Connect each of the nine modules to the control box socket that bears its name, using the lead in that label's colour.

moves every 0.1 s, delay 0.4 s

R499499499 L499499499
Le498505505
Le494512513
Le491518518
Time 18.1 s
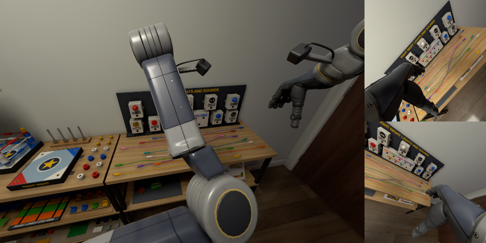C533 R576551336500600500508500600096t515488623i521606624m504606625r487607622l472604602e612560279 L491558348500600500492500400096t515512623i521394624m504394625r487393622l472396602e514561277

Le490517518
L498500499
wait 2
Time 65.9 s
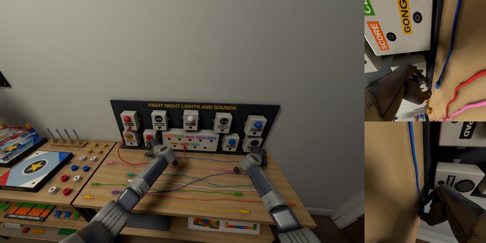C533 R620656378581559499507492599007t513531624i516563625m506544574r490540566l479539560e582624274 L447648392421559515488508401008t515470624i515437626m506457574r490460566l479461560e442624292

Rt503505500i500495500
Rt503505500i501495500
Rt503505500i501495500
Rt503504499i501496499
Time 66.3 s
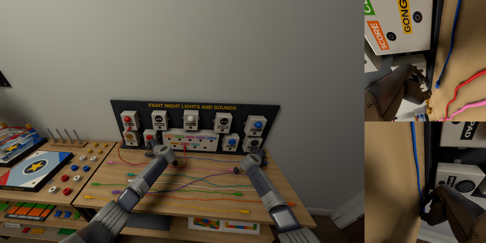C533 R620657378581559499507492599005t512532624i516561625m506544574r490540566l479539560e582624274 L447648392421559515488508401008t515470624i515437626m506457574r490460566l479461560e442624292

Rt503509497i501491496m500500498r500501498l500500498
Rt503514495i502486494m500500497r500500497l501500497
Rt503514495m500500497r500500497
Rt503514495i502486495m500500497r500500497l501501497
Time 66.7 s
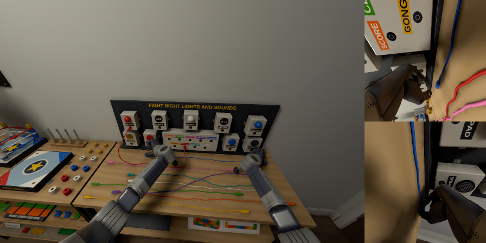C533 R620657378581559499507492599002t513534625i516559626m506544574r490540566l479539560e582624274 L447648392421559515488508401008t515470624i515437626m506457574r490460566l479461560e442624292

Rm500500497r500500497
Rm500500497r500500497l500500498
Rm500500497r500500497l500500498
L500498499
R501498498m500500497r500501497l500501498 L501491498
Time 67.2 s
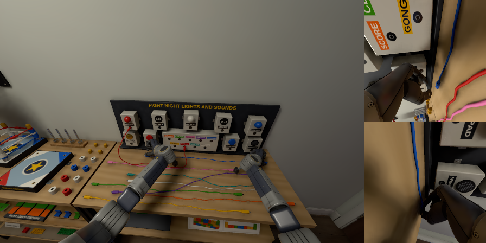C533 R620657378581559499507492599001t513535624i516558625m506544570r490540562l479540556e582624274 L447648392421559515488508401008t515470624i515437626m506457574r490460566l479461560e442624292

R502494497 L503484496
R503487496t503512497i502488496m500500497l500501498 L506481494
R505481495t502507498i501493498m500500497r500501499 L509481492
R510474492t502506498i501494498m500500499r499502500 L513484491
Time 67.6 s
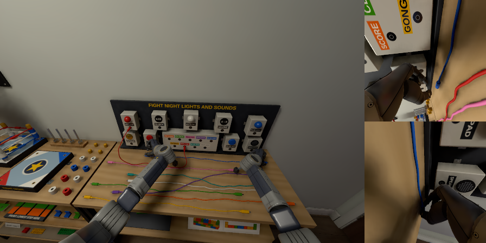C533 R620657378581559499507492599001t513535624i516558625m506544567r490540559l479540553e582624274 L447648392421559515488508401008t515470624i515437626m506457574r490460566l479461560e442624292

R515469490l500500501 L517486491
R518468489m500500501 L520488491
R519468488m500500501r500500501e514495496 L521490492
R520468488 L520492492
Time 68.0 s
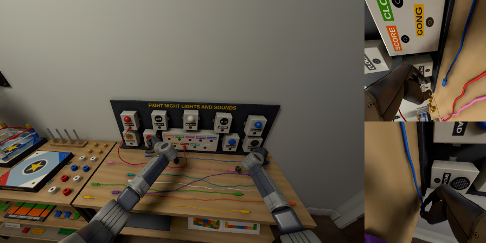C533 R621652377581559499507492599001t514535624i516557625m506544564r490541557l478541551e583624273 L450641390421559515488508401008t515470624i515437626m506457574r490460566l479461560e442624293

R519470489 L519492493
R514475491 L515494494
R508483494 L509496496
R504491497 L504498497
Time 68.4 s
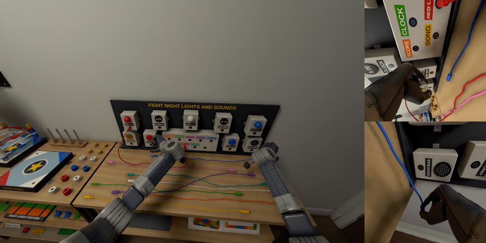C533 R630637372581559499507492599002t514534624i516558625m507544564r490542558l478541552e589623269 L459635386421559515488508401008t515470624i515437626m506457574r490460566l479461560e447622295

Rt500507498m500500501
hold
hold
hold
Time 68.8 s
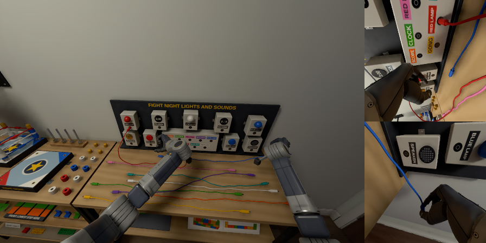C533 R635628369580559499507492599002t514534624i516558625m507544564r490542558l478541552e592621269 L465633384421559515488508401008t515470624i515437626m506457574r490460566l479461560e449621296

hold
B500493500
B500480500
B501467500
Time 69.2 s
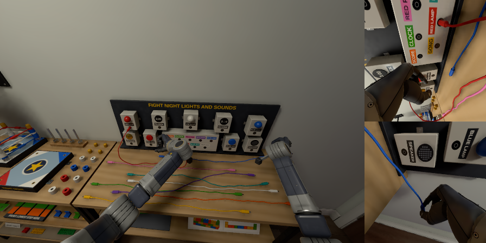C533 R636628369581559499507492599002t513534624i516558625m507544565r490542558l478541552e592621269 L465633384421559515488508401008t515470624i515437626m506457574r490460566l479461560e450621295

B501456500
R505502498 B501448500
B501443501
L499499499 B501443501
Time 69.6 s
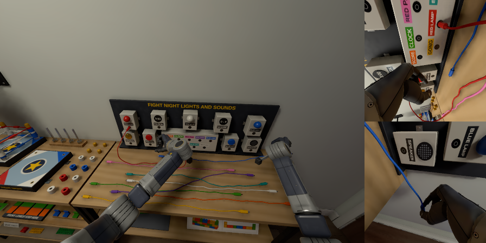C533 R637627369581559499507492599002t513534624i516558625m507544565r490542558l478541552e596621269 L466633384421560515488508401008t515470624i515437626m506457574r490460566l479461560e454621295

B501446501
B501452500
B501462500
B501474500
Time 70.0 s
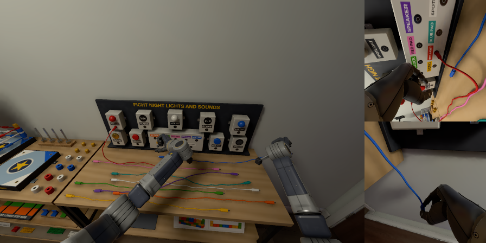C533 R636628369581559499507492599002t513534624i516558625m507544565r490542558l478541552e595621269 L465633384421559515488508401008t515470624i515437626m506457574r490460566l479461560e452621295

B500488500
hold
hold
hold
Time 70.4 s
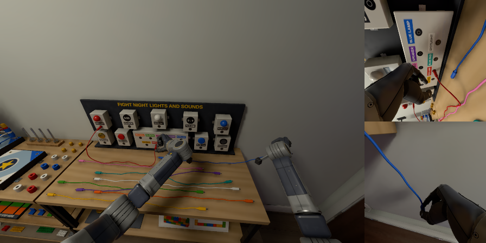C533 R635628369580560499507492599002t513534624i516558625m507544565r490542558l478541552e591621269 L464633384420559515488508401008t515470624i515437626m506457574r490460566l479461560e449621296

hold
hold
hold
hold
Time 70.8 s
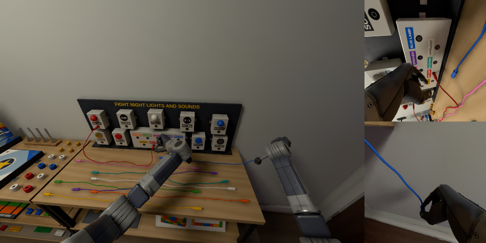C533 R635627369581559499507492599002t513534624i516558625m507544565r490542558l478541552e592621269 L465633384421559515488508401008t515470624i515437626m506457574r490460566l479461560e450622295

hold
L501506501
L505514504
L506524505
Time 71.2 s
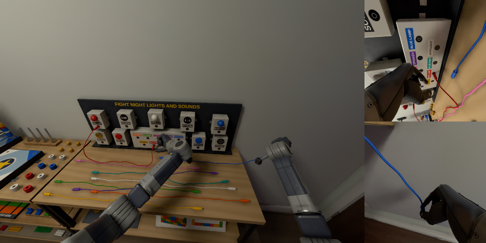C533 R636628369580559499507492599002t513534624i516558625m507544565r490542558l478541552e592621269 L465633384421559515488508401008t515470624i515437626m506457574r490460566l479461560e449621295

L505529504500499500500
L505527504
L505519504
L502509502500500499500
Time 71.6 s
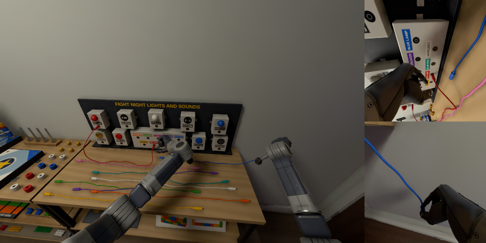C533 R636628369581559499507492599002t513534624i516558625m507544565r490542558l478541552e592621269 L466636385421559515488508401008t515470624i515437626m506457574r490460566l479461560e451621296

L500502500
Rt500506499
hold
L499501498
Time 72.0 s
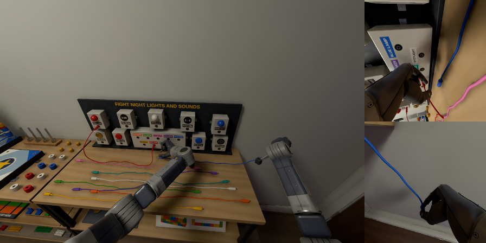C533 R636628369581559499507492599002t513534624i516558625m507544565r490542558l478541552e592621269 L469647387420559514489508401008t515470624i515437626m506457574r490460566l479461560e454621296

L500510498
L500519499
L500519499
L500514499
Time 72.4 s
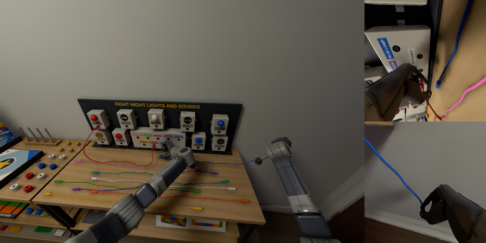C533 R636628369581559499507492599002t513534624i516557625m507544565r490542558l478541552e592621269 L469648387421560514489508401008t515470624i515437626m506457574r490460566l479461560e454621296

L500508499
L499504499
hold
Lt504500501
